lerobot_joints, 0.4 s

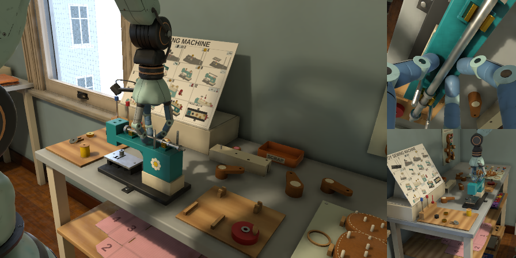R joints -9 16 118 -3 38 11, 396 60 133, 0 -1 -100, 100 -1 0, 20, tips 0 -24 147, 13 8 146, -12 8 147. Torso joints 271. Base. Camera -125 -429 435, 76 53 -37, 58 -81 5
{"j1.pos": -8.7, "j2.pos": 15.9, "j3.pos": 118.4, "j4.pos": -2.8, "j5.pos": 37.9, "j6.pos": 11.2, "grip.pos": 14, "thumb_x.pos": 0.0, "thumb_y.pos": -24.0, "thumb_z.pos": 147.0, "index_x.pos": 12.7, "index_y.pos": 8.2, "index_z.pos": 145.7, "middle_x.pos": -12.5, "middle_y.pos": 8.4, "middle_z.pos": 146.5, "t1.pos": 271.1, "forward.pos": 0.0, "left.pos": 0.0, "turn_left.pos": 0.0}

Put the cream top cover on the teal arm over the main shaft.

{"j1.pos": -8.8, "j2.pos": 14.0, "j3.pos": 117.7, "j4.pos": -2.7, "j5.pos": 40.4, "j6.pos": 11.1, "grip.pos": 21, "thumb_x.pos": 0.0, "thumb_y.pos": -23.2, "thumb_z.pos": 146.5, "index_x.pos": 19.1, "index_y.pos": 11.1, "index_z.pos": 146.8, "middle_x.pos": -18.8, "middle_y.pos": 11.6, "middle_z.pos": 146.7, "t1.pos": 271.1, "forward.pos": 0.2, "left.pos": -0.2, "turn_left.pos": 0.0}
